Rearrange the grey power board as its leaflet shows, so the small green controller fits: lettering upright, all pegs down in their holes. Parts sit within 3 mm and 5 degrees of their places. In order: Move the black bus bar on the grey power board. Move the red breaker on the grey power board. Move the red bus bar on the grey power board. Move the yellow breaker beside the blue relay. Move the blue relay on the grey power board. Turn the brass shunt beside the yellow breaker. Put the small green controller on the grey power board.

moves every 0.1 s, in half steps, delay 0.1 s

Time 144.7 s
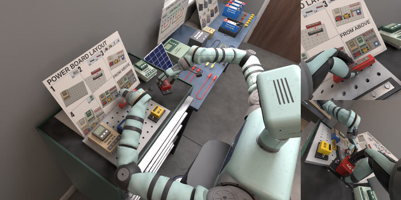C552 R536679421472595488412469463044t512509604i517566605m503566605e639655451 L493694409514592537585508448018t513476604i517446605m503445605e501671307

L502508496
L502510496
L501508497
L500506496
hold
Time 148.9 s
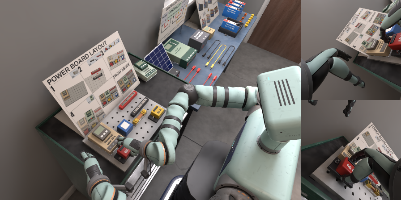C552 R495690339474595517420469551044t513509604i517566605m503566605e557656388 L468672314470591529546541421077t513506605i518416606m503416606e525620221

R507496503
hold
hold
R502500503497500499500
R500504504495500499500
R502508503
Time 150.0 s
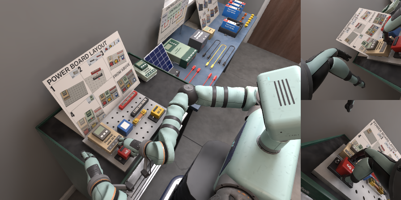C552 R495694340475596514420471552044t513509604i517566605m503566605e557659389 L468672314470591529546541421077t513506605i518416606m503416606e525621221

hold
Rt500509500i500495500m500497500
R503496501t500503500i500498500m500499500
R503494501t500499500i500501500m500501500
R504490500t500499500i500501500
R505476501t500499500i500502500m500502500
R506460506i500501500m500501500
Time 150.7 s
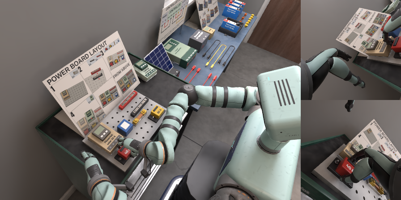C552 R495694340475596514420471552047t512507604i517567605m503567605e557658390 L468672314470591529546541421077t513506605i518416606m503416606e525621221

R517450520t500497500i500504500m500504500
R530448538t500493500i500508500m500508500e505476539
R540460560t500495500i500508500e512472563
R549474575503500501500m500505500e521456578
R556486583e530460582
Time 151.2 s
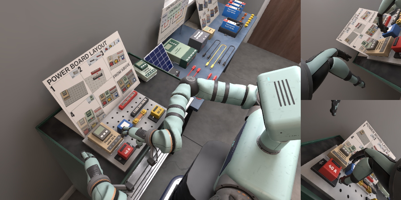C552 R501682348474596514420471552060t512502605i517574605m503574605e559653399 L468672314470591530546541421077t513506605i518416606m503416606e525621221

R557494585e538480580
R556500583501502497500t500501500e544496578
R557500585e551500577
R557500585503502498500e558504577
R556502583
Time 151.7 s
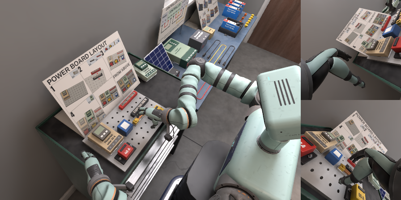C552 R516681371474595515420470552061t512502604i518576605m503576605e571647423 L468672314470591530546541421077t513506605i518416606m503416606e525621221

R553504578502502499500
R548508569
R534512549502502499500
R519512528
R509508511
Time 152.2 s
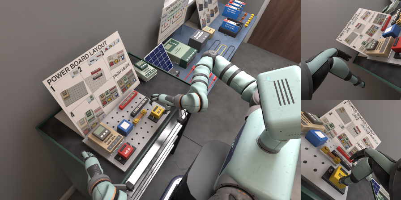C552 R528683390474595516420469552061t512502604i518576605m503576605e588650439 L468672314470591530546541421077t513506605i518416606m503416606e525620221

R504502502
hold
hold
R504512502
R504526502501500502500
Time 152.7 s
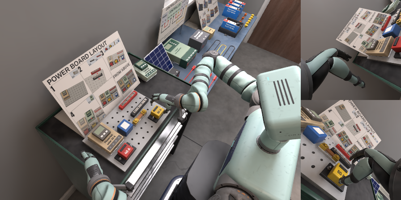C552 R529685391474595517420469552061t512502604i518576605m503576605e590651440 L468672314470591529546541421077t513506605i518416606m503416606e525620221

R503532501
R503532498t500503500i500497500m500497500
R503526498t500508500i500492500m500491500
R503518501t500512500i500488500m500488500
R503508501t500512500i500488500m500488500
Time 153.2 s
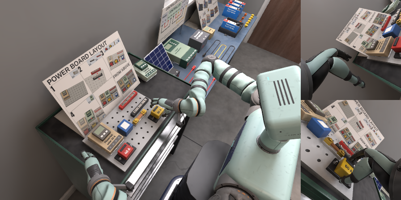C552 R529693391474595517421468552055t513505605i517573605m503573605e590658439 L468672314470591529546541421077t513506605i518416606m503416606e525620221

Rt500503500i500488500m500491500
Ri500499500m500500499
Rt501508499i500498499m500499499
Rt501513499i500496499
Rt501512499m501497499
Rt501512499i500492499m501495499
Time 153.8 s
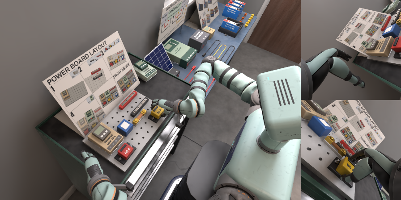C552 R529694391474595517421469552044t513510604i518567605m503568605e591659439 L468672314470591529546541421077t513506605i518416606m503416606e525621221

hold
R503496501
R503486501
R502474499
R498462492
R490458480
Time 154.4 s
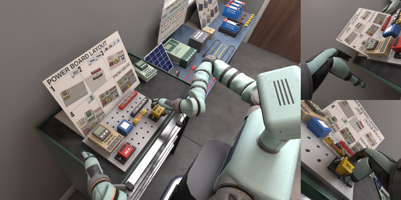C552 R529692391474595517421469552044t513510605i518566605m504567605e590657439 L468672314470591529546541421077t513506605i518416606m503416606e525621221

R476468456
R461480435
R453492421
R453500417497498499500
R457506423
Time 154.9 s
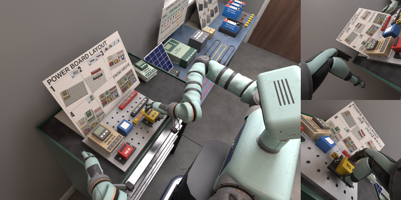C552 R520686378474595518421469552044t513510605i518566605m504567605e576652428 L468672314470591529546541421077t513506605i518416606m503416606e525621221

R463508434 L505496501
R475512454
R487514475
R498508489
hold
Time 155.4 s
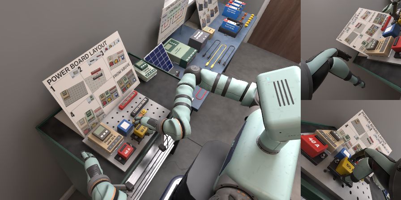C552 R510689362475595516420470552044t513510605i518566605m504567605e565654413 L468672314470591529546541421077t513506605i518416606m503416606e525621221

hold
R503496501
R503498501
R501502502499502498500
R501506502499502494500
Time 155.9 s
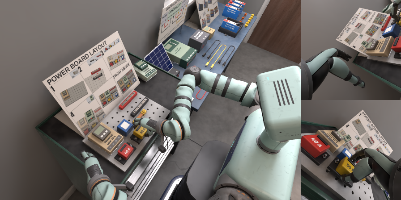C552 R510690362474595516420470552044t513510605i518566605m504567605e565654413 L468672314470591529546541421077t513506605i518416606m503416606e525621221

R503508501
R503510501
R503510501
R504510500
hold
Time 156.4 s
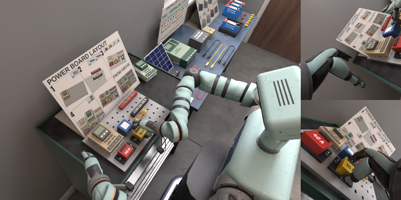C552 R510694362477596516420472553044t513510605i518566605m504567605e565656413 L468672314470591529546541421077t513506605i518416606m503416606e525621221

hold
Rt501509500i500495500m500497500
Rt500503500i500498500m500499500
R503496501t500499500i500501500m500501500
R503492501t500499500i500501500m500501500
R503476501t500498500i500502500m500502500
R501460502498500501500t500499500i500501500m500501500e499486503
R496454505487500498500t500496500i500504500m500504500e506494510
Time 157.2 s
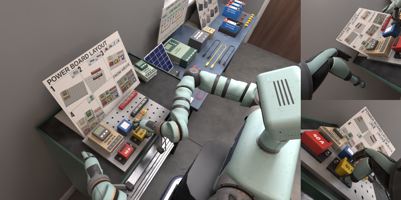C552 R510692362477596516420472553048t513508605i518568605m504568605e565655413 L468672314470591529546541421077t513506605i518416606m503416606e525621221

R487454510477498497500t500494500i500508500m500507500e513498522
R477462516470496497500
R467474519467494496500t500498500
R460486519466494497500
R458496520466496497500
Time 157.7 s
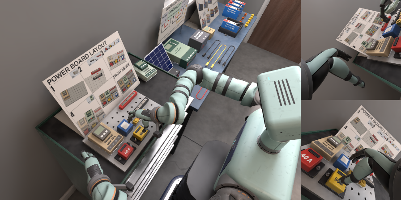C552 R504682364480598494418486555061t513502605i518576605m504575605e569656418 L468672314470591529546541421077t513506605i518416606m503416606e525621221

R461504521468496498500
R466508518471496499500
R477514512478496499500
R488516507487498501500
R496508505
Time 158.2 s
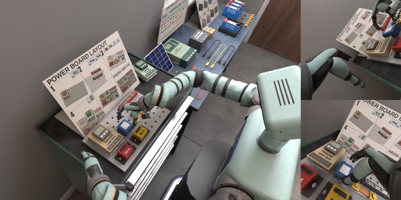C552 R494684368484593467415504553061t513502605i518576605m504576605e572664421 L468672314470591529546541421077t513506605i518416606m503416606e525621221

hold
hold
hold
R503516498
R503534498t500501500i500497500m500497500
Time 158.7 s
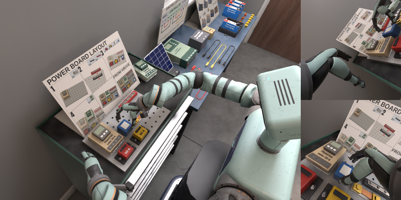C552 R493686368483592464415505553061t513502605i518576605m504576605e573665421 L468672314470591529546541421077t513506605i518416606m503416606e525621221

R503534498t500507500i500492500m500492500
R504526500t500511500i500488500m500488500
R503512501t500510500i500488500m500488500
Rt500498500i499500500m499500500
Rt500503500i499498500m500500499
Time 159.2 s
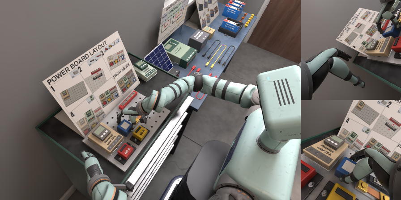C552 R493693368483592465415505553048t513507605i518568606m504568606e574670420 L468672314470591529546541421077t513506605i518416606m503416606e525621221

Rt500508499i499496499m500498499
Rt500511499i500493499m500496499
hold
R504494500t500511499i500492499m500494499
R503482501
R505466501
R513446506i500492500m500495500
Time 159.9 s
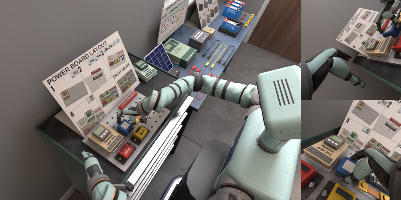C552 R493692368483592464415505553047t513508604i518568605m504569605e574669420 L468672314470591529546541421077t513506605i518416606m503416606e525621221

R523434514
R546442533
R569458550
R582478560
R590492565
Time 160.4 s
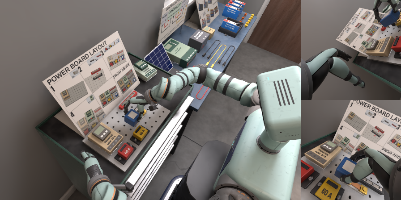C552 R502679374482592465415504553047t512508604i518568606m504568606e579662429 L468672314470591530546541421077t513506605i518416606m503416606e525621221

R593502566
R591512562e591518551
R580528557
R565540547
R541542529
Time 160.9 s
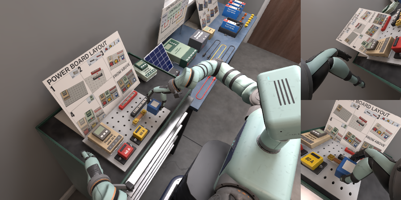C552 R526681391482592465415504553047t512508604i518568606m504568606e603666444 L468672314470591530546541421077t513506605i518416606m503416606e525621221

R520536514
R508520505
hold
R502498499
hold
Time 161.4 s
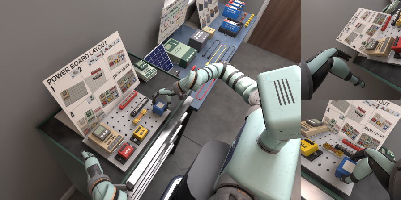C552 R531689395483592464415505553047t512508604i518568606m504568606e612671446 L468672314470591529546541421077t513506605i518416606m503416606e525621221

hold
hold
R503498501503502501500
R502500499504504502500
R503502498
R503506501
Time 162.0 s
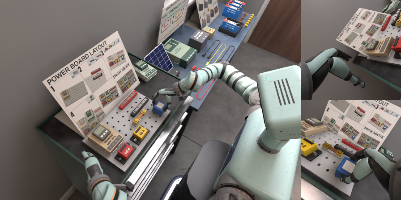C552 R531690395482592466416503554047t512508604i518568606m504568606e612671446 L468672314470591529546541421077t513506605i518416606m503416606e525621221

R503508501
R503510501
R503508501
R502506499
R503502498
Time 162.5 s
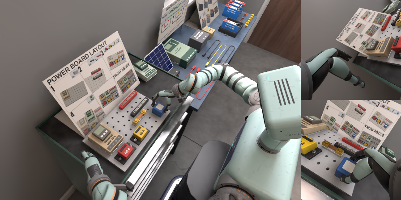C552 R531692395481592466416503555047t512508604i518568606m504568606e613673445 L468672314470591529546541421077t513506605i518416606m503416606e525621221

Rt502512499m500495499
R503498501
hold
hold
hold
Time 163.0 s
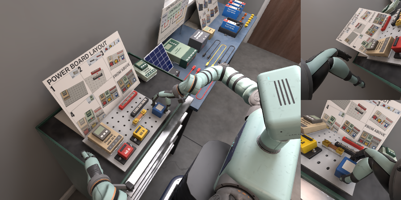C552 R531693395482592466416503554047t513508604i518568606m504568605e613673445 L468672314470591529546541421077t513506605i518416606m503416606e525621221

R502498499
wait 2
Rt500508499i500495499m500497499
Rt500503500i500498500m500499500
R502496499t500499500i500501500m500501500
R502494499t500499500i500501500m500501500
R502484499t500499500i500502500m500502500
R502472499502502499500t500501500i499500500m500497500
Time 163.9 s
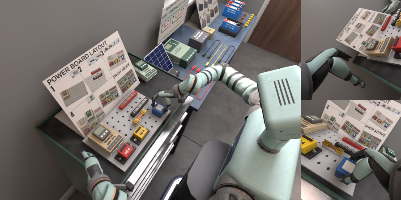C552 R531693395482592466416503554051t513506604i518569605m504570605e612673445 L468672314470591529546541421077t513506605i518416606m503416606e525621221

R494464494506502499500m500491500
R484462489512500500500m500488500
R473470481518500499500t500504500i500498500m500501500
R462480476522502498500t500510500i500494500m500502500
R456490473525502499500t500503500i501498500m500497500
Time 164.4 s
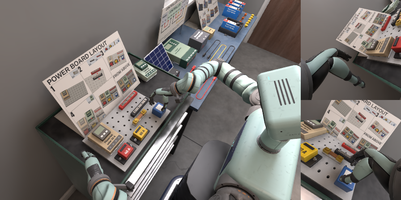C552 R526685392483596477417498555045t513508604i517568605m504563606e603665444 L468672314470591529546541421077t513506605i518416606m503416606e525621221

R454498469527502498500t500505500i501494500m500494500
R454502469527502498500t500508500i500495500m500494500
R458504472528500500500t500510500i500494500m500496500
R464506475523500500500t500504500i500494500
R470508481518502499500t500504500i500495500
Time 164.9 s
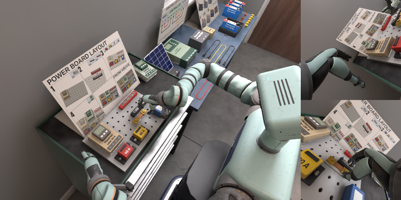C552 R512686385485599502417486554026t513520604i518560606m504557606e583659433 L468672314470591529546541421077t513506605i518416606m503416606e525621221

R481510488512502500500i500497499m500498499
R491512493505500501500t500507499i500496499m500497499
R499508498t499500500i500499500m500500499
Rt499500500m500501500
Ri500501500
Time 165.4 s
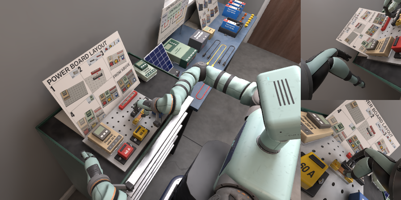C552 R508689383486599510418483554019t513523604i518555605m504555605e577659427 L468672314470591529546541421077t513506605i518416606m503416606e525621221

Ri500501500
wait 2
R503512501
R503528501t500503500i500498500m500498500
R503528501t500505500i500496500m500496500
R503522501i500496500
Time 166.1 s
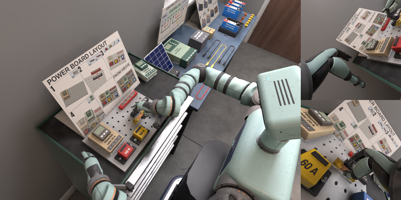C552 R508693383486599509418483554018t513524604i518555605m504555605e577662427 L468672314470591529546541421077t513506605i518416606m503416606e525621221

R503510501t500504500i500495500m500496500
Rt500499500i500495500m500496500
Rt501503499i500499499m500500499
Rt501508498i500497498m500499499
Rt501511497i499496498m500499499
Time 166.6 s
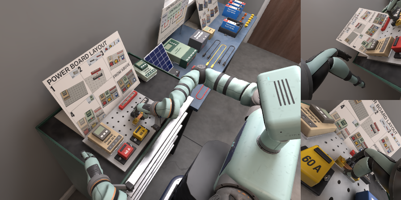C552 R508695383486598509418483554012t513527604i518551605m504551605e577664427 L468672314470591529546541421077t513506605i518416606m503416606e525621221

Rm500498499
Ri500494498m500497499
hold
R504496502
R503484501
R503468501
R503454501501496502500
R504446500500490500500
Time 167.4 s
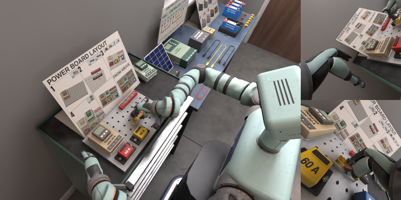C552 R508693383486599509418483554010t513528604i518551605m504552605e577662427 L468672314470591529546541421077t513506605i518416606m503416606e525621221

R506458499500482500500
R506476499500474500500
R509486499500468500500
R511488498501464502500
R512492497500464500500
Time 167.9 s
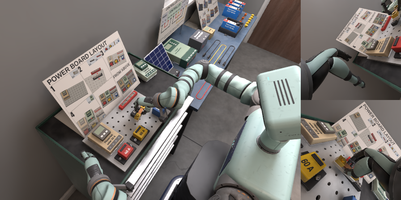C552 R509684383484598507409483537010t513528604i518551605m504552605e580659431 L468672314470591529546541421077t513506605i518416606m503416606e525621221

R512494497498464501500
R512496497498464501500
R514496496500464500500
R514498496500464500500
R513500495500464500500
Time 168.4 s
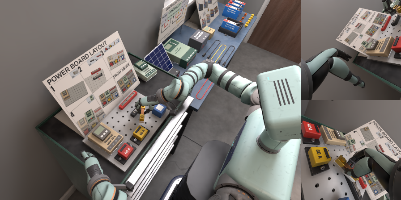C552 R511683381482598501402482503010t513528604i518551605m504552605e588662437 L468672314470591529546541421077t513506605i518416606m503416606e525621221

R512500497500464500500
R512502497499464498500
R511502496499464498500e514518503
R511504496500464500500e514518503
R511504498498464501500
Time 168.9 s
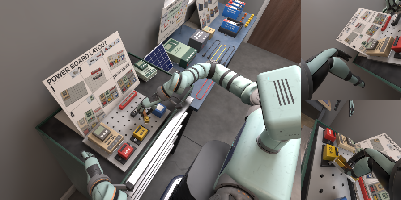C552 R514685380484599495406483469010t513528604i518551605m504552605e594666439 L468672314470591529546541421077t513506605i518416606m503416606e525621221

R509506499500464500500
R508506498500464500500
R508506498500464500500
R506506499500464500500
R506506499498466501500
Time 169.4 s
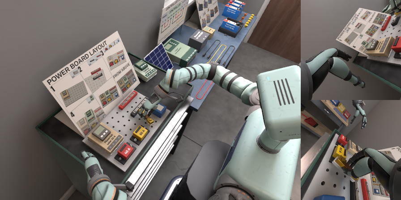C552 R516687379487599489423483439010t513528604i518551605m504552605e596668440 L468672314470591529546541421077t513506605i518416606m503416606e525621221

R504506500500472500500
R503504501500476500500
R504502500500482500500i499495499m500496499
R504500500500486500500
R504504502501490502500
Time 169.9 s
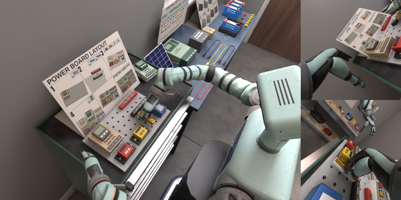C552 R516690379490598486441482421010t513528604i518551605m504551605e594670438 L468672314470591529546541421077t513506605i518416606m503416606e525621221

R503506501501492502500
R503504501
hold
hold
hold
